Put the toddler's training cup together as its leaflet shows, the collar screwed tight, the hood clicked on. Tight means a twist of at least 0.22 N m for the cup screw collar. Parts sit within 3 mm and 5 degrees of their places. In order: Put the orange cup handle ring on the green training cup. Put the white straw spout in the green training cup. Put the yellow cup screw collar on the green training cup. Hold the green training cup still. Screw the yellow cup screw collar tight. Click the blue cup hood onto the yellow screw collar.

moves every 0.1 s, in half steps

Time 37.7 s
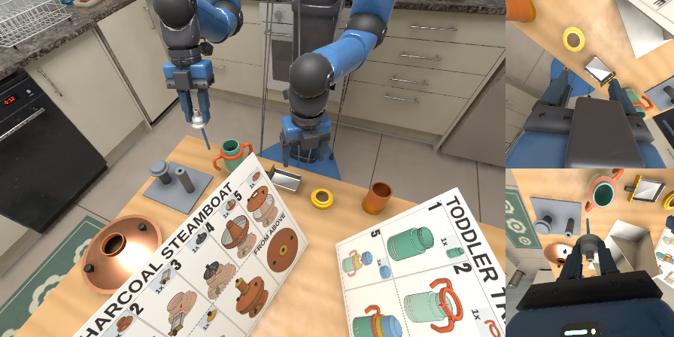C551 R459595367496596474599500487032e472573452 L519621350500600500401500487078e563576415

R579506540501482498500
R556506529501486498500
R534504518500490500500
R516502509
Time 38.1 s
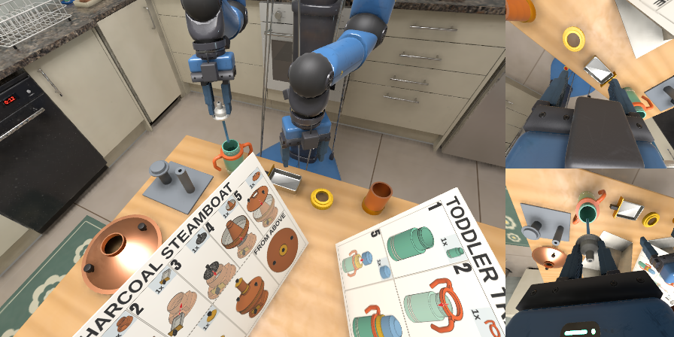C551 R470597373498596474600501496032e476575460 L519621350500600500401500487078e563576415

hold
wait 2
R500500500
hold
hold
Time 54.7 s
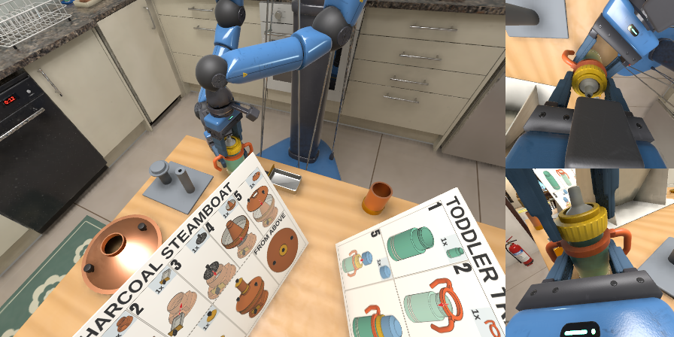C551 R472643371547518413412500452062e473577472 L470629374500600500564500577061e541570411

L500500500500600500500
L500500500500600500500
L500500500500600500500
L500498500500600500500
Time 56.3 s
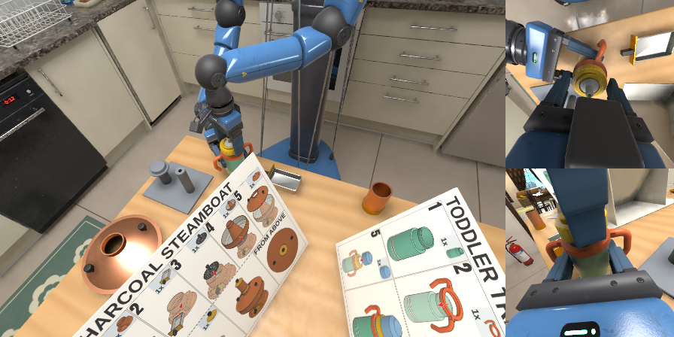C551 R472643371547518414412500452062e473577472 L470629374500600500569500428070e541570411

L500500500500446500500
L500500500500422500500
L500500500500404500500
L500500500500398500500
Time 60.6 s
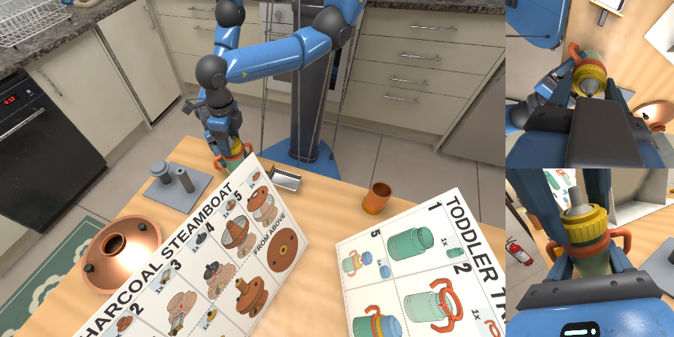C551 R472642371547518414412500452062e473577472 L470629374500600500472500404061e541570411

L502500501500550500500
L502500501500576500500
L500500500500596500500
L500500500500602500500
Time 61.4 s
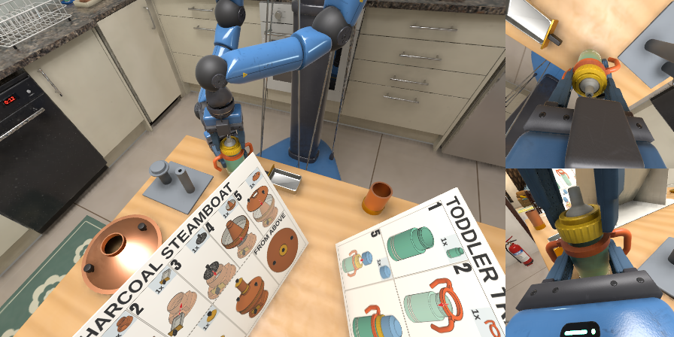C551 R472643371547518413412500452062e473577472 L470630374500600500400500506061e541570411

L500498500500604500500
L499500502500604500500
L500500503500604500500
L502498501500606500500
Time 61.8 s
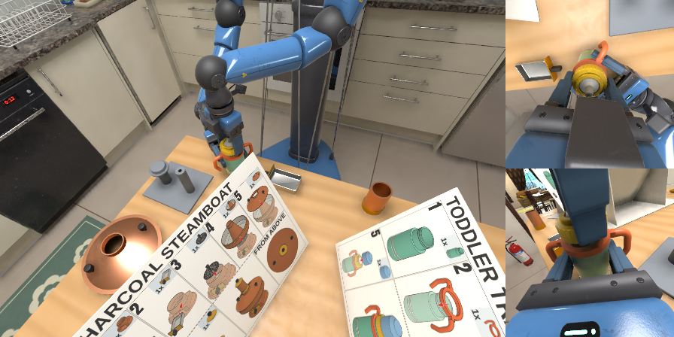C551 R472643371547518413412500452062e473577472 L470630374500600500435500576061e541570411

L500498500500606500500
L500498500500604500500
L500498500500604500500
L500498500500604500500
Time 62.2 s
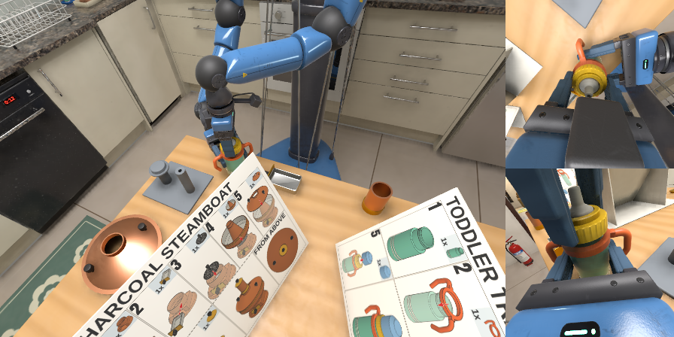C551 R472642371547518413412500452062e473577472 L470630374500600500510500600061e541570411

L500498500500604500500
L500498500500604500500
L502498501500604500500
L500498503502604501500
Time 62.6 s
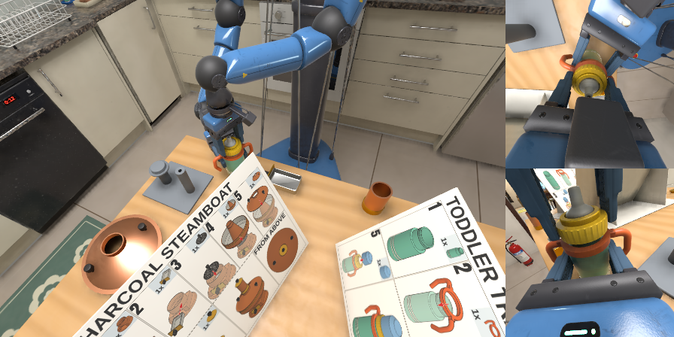C551 R472642371547518413412500452062e473577472 L470630374500600500578500563061e541570411

L499498502500606500500
L500498500500606500500
L500498500500602500500
L500498500502584501500
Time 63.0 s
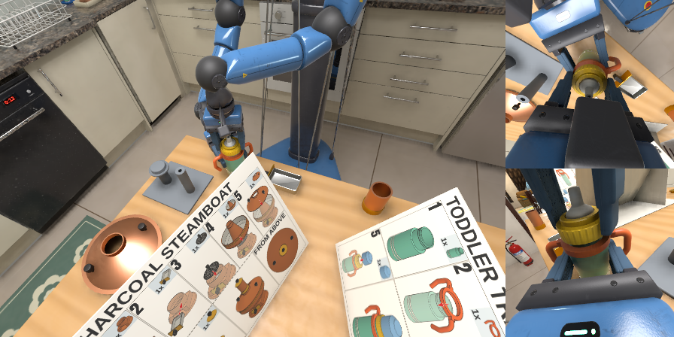C551 R472642371547518413412500452062e473577472 L470630374500600500599500488061e541570411

L502498501500562500500
L502498501500546500500
L500498500500536500500
L502498501501528498500
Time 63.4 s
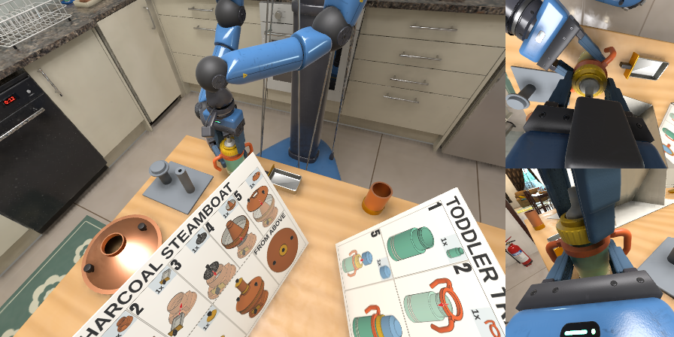C551 R472642371546518413412500453062e474577472 L470630374500600500588500452061e541570411

L502498501500522500500
R500500500500500500500 L500500500500500500500
hold
hold
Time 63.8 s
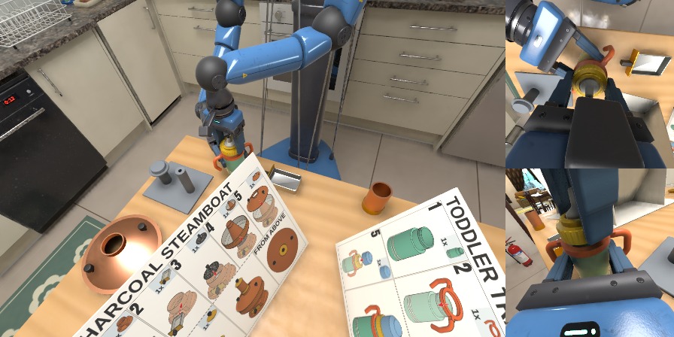C551 R472643371546518413412500453062e473577472 L470630374500600500585500448061e541570411

hold
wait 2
L500498500500500500500
L500498500500502500500
L500500500500510500500
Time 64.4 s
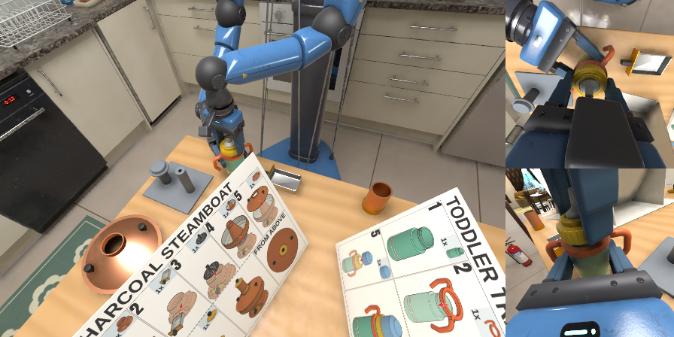C551 R472643371545518413411500454062e474577472 L470630374500600500585500447061e541570411

L500498500500518500500
L502498501500516500500
hold
hold
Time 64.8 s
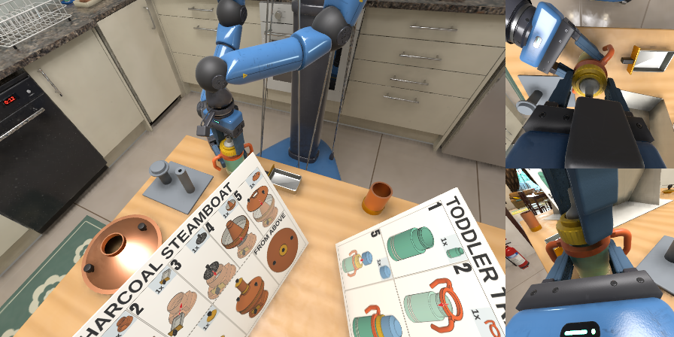C551 R471643371543518411410500457062e474577474 L470630374500600500582500443061e541570411

hold
hold
R502500501500494500511 L502500501500508500513
hold
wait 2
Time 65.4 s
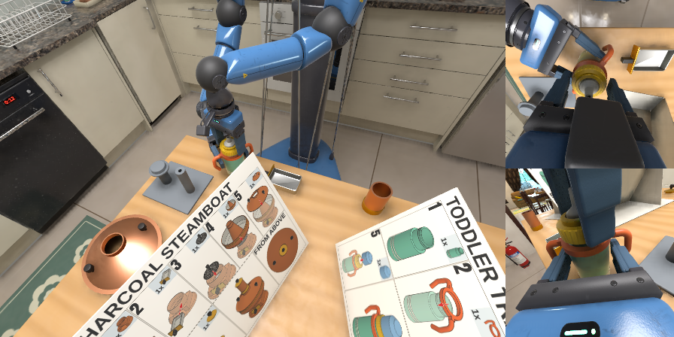C551 R472643371544518412411500455073e474577473 L470630374500600500581500441074e541570411

hold
hold
R499496504 L500490500500500500500
R496496515 L500478500
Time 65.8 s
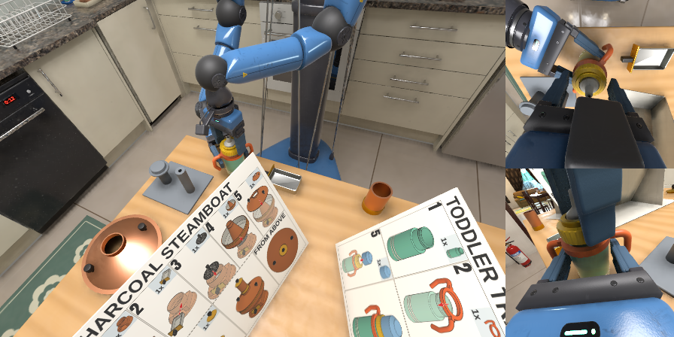C551 R471642372545518413411500454073e474577473 L470629374500600500580500440074e541570411

R486494532 L500458500
R476488550 L500436500
R467484564 L510436498500496500497
R456482570 L525454495502490501500
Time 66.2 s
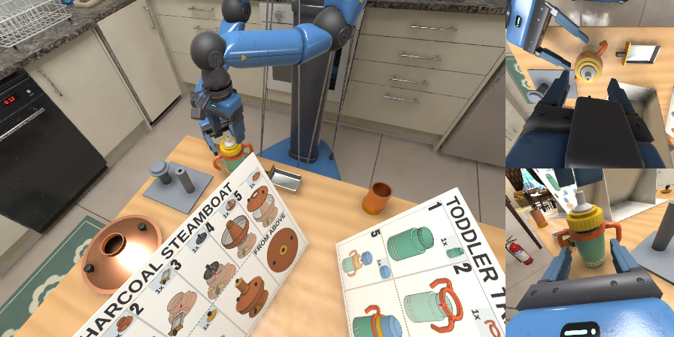C551 R465640384545518413411500454073e478577480 L472616374499600500582501442074e541570411

R452478566 L545472491503480505500
R454478558 L564480483504472508500
R462482544 L578486477504468508500
R474488528 L582490475505464507500
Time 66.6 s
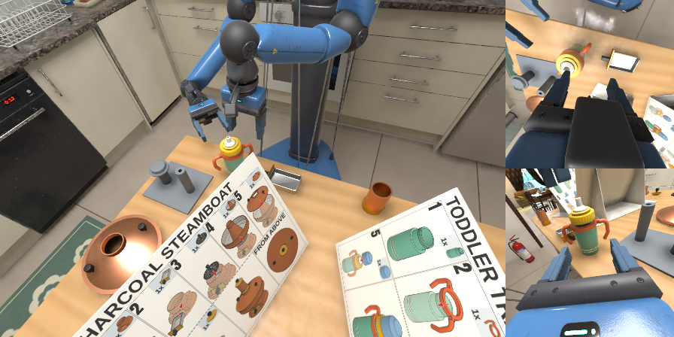C551 R456636396545518413411500454073e482577482 L486612370493600502592507461071e552574413

R486492514 L583492473503464505500
R493496505 L581496472503464505500
L581502469506464505500
L583506468507464504500
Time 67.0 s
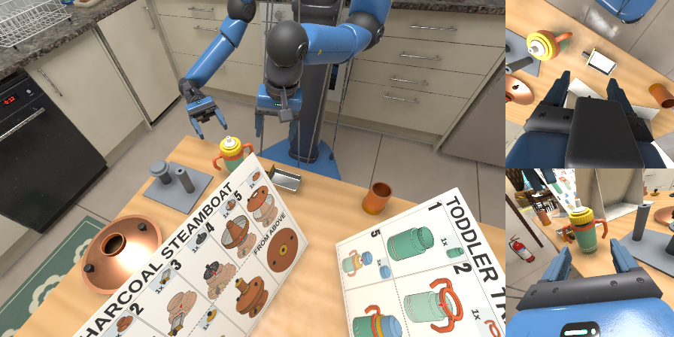C551 R454635397545518413411500454073e482577482 L505612363487599503598513489071e563576418

L584510463506462502500
L584514463506464502500
L584518463507464501500
R500500500 L582522459506464500500
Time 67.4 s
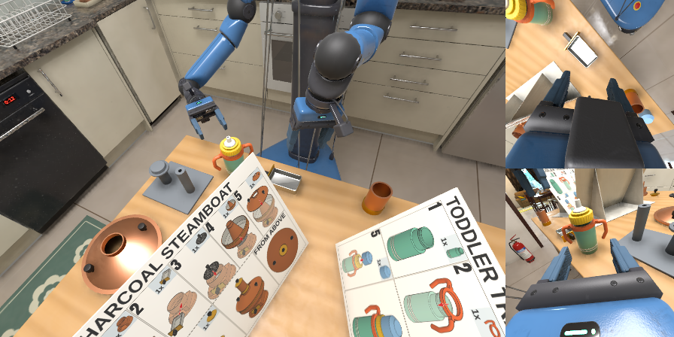C551 R454635397545518413411500454073e482577482 L523615355484599504597515518071e568577421

L582524459506464500500
L582526459508464499500
L583526458508464499500
L582526456508464499500
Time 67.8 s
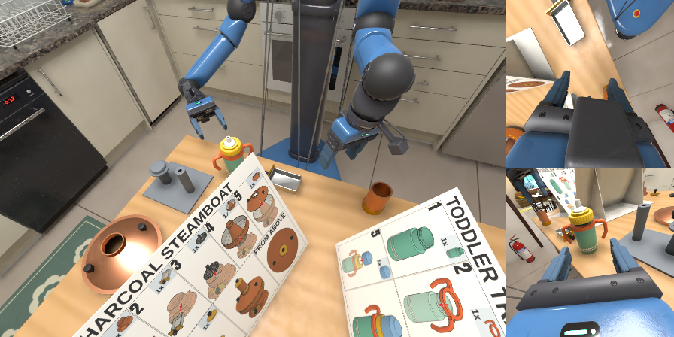C551 R454635397545518413411500454073e482577482 L542621346482598506588514545071e570577420

L583526458508464499500
L583526458507464498500
L583526458507464498500
L582524456507464501500
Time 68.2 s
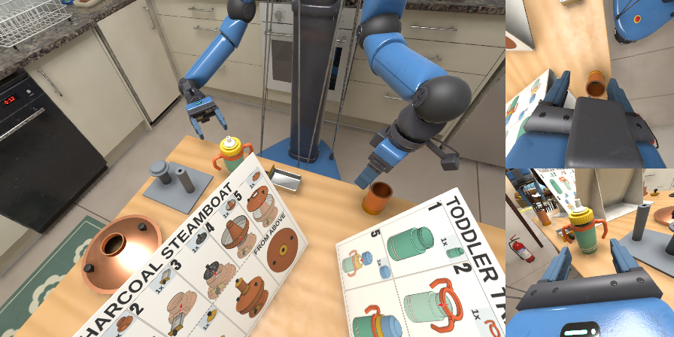C551 R454635397545518413411500454073e482577482 L560627337479598507572510568071e571576414

L582524456507462501500
L583524455507464498500
L583526455507464498500
L583526458508464499500
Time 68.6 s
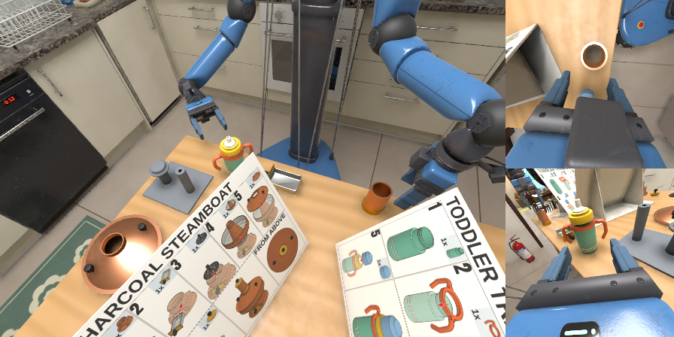C551 R454635397545518413411500454073e482577482 L578632328477597507550506586071e576574404

L579524459508464499500
L575520461506466500500
L563516469506474500500
L542512478504482498500
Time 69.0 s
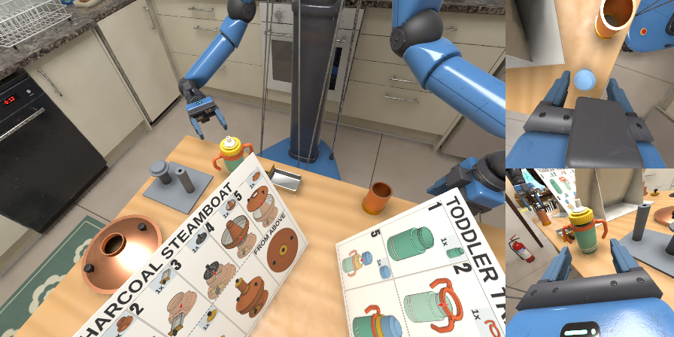C551 R454635397545518413411500454073e482577482 L593637320475596507529501596071e583569392

L523506488501490498500
hold
hold
hold
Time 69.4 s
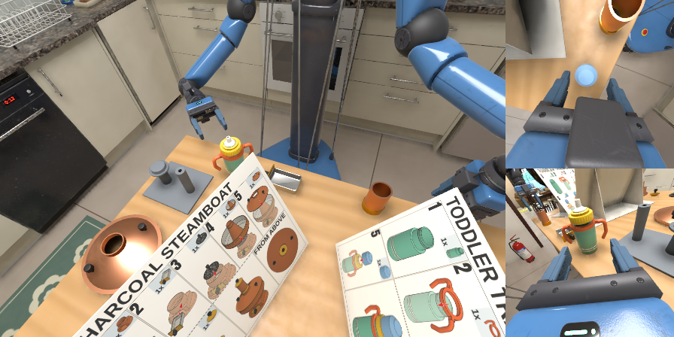C551 R454635397545518413411500454073e482577482 L595637319475597506526501596071e584568390

hold
hold
hold
hold
R497500500 L500500500
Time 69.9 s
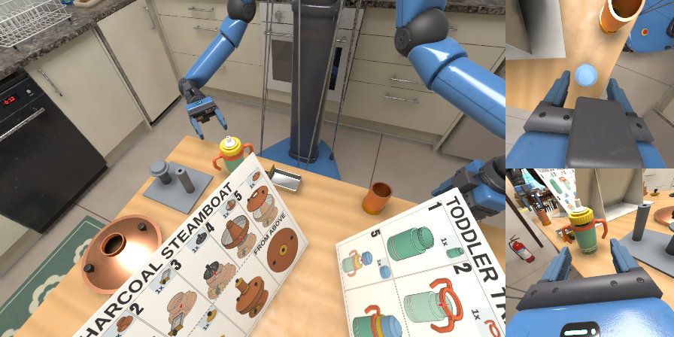C551 R454635397545518413411500454073e482577482 L595637319475597506526501596071e584568390

hold
hold
hold
L500508497
L500520494
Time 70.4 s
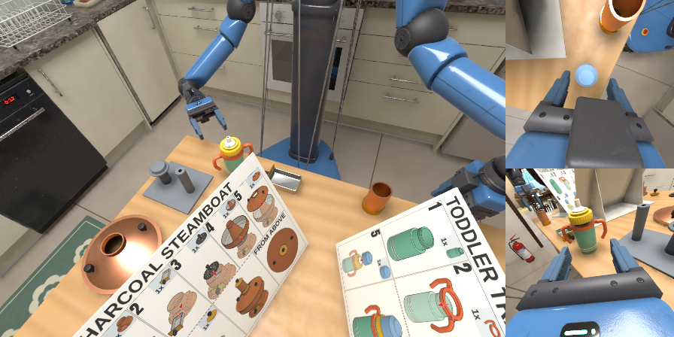C551 R454635397545518413411500454073e482577481 L595638319475597506526501596071e584568390

L500538494
L500552494
L500554497501500498500
L500548497
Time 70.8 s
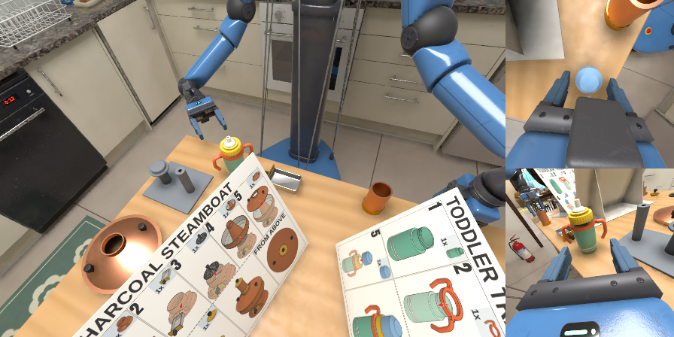C551 R454635397545518413411500454073e482577482 L595648318475597507526500596071e586566385

L500536500
L500522500
hold
L500500500
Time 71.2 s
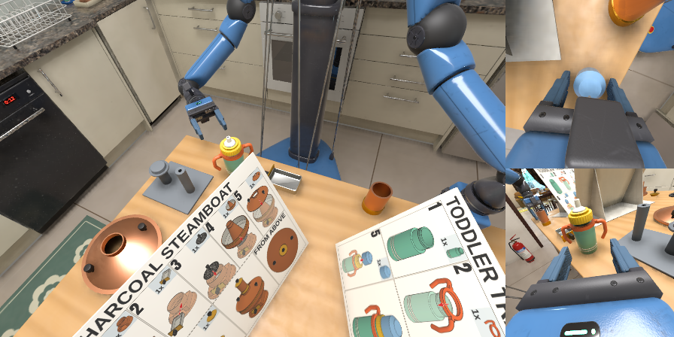C551 R454635397545518413411500454073e482577482 L595654318475597507526500596071e586564383

L500500500500500500476
hold
hold
hold
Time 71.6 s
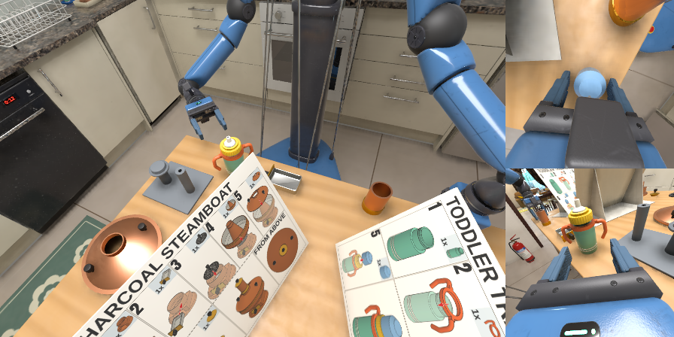C551 R454635397545518413411500454073e482577482 L595654318475597507526500596065e587564382

hold
hold
hold
hold
L500486500500500500493
